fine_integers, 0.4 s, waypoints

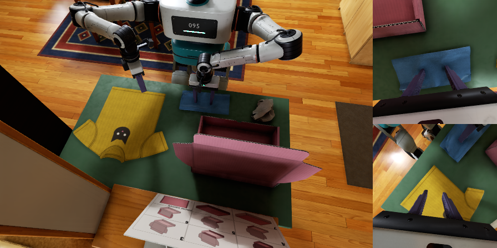R 410 -190 152, 0 0 -100, 82 57 0, 48. L 348 85 14, 0 0 -100, 4 -100 0, 66. Base. Camera 968 180 903, -46 -15 -87, -22 97 -5
40954,-18993,15155,14551,27831,9,4815,34828,8472,1425,31398,562,4,6595,0,0,0

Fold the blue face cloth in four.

40943,-18932,15073,14551,27832,8,4815,34828,8472,4425,31346,572,-40,5895,-33,-2,0
